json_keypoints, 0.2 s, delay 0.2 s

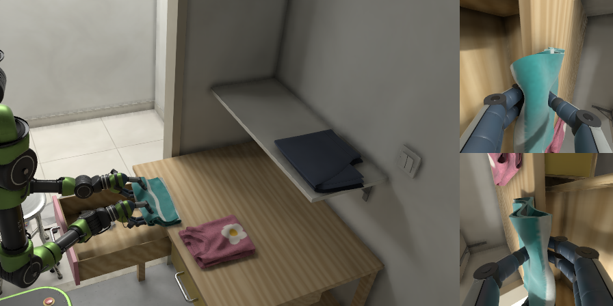R 552 -18 775, 88 5 -47, -47 -3 -88, 7, tips 0 -10 143, 12 14 146, -12 14 146. L 572 130 771, 84 -11 -54, 53 -11 84, 7, tips 0 16 146, 12 -7 148, -12 -10 147. Base. Camera 53 -1356 2104, 43 69 -58, 88 -46 10
{"right": {"points": [446.5, -23.3, 830.4, 558.8, -17.2, 786.5, 546.2, -17.9, 762.5], "thumb": [0.0, -10.0, 142.9], "index": [11.5, 14.1, 145.8], "middle": [-11.5, 14.4, 146.3]}, "left": {"points": [471.5, 143.7, 835.3, 579.1, 128.4, 782.5, 564.7, 131.6, 759.4], "thumb": [0.0, 16.3, 146.0], "index": [11.5, -6.9, 147.6], "middle": [-11.5, -9.6, 147.0]}, "base": [0.0, 0.0, 0.000]}

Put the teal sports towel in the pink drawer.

{"right": {"points": [443.3, -23.3, 831.2, 554.0, -17.3, 784.2, 544.7, -17.8, 766.5], "thumb": [0.0, 7.6, 133.8], "index": [11.5, -2.2, 138.9], "middle": [-11.5, -3.5, 138.5]}, "left": {"points": [467.4, 144.0, 836.0, 573.0, 129.1, 780.1, 562.5, 131.4, 763.2], "thumb": [0.0, -9.1, 133.3], "index": [11.5, 13.6, 137.0], "middle": [-11.5, 11.0, 137.6]}, "base": [-0.1, 0.0, 0.000]}
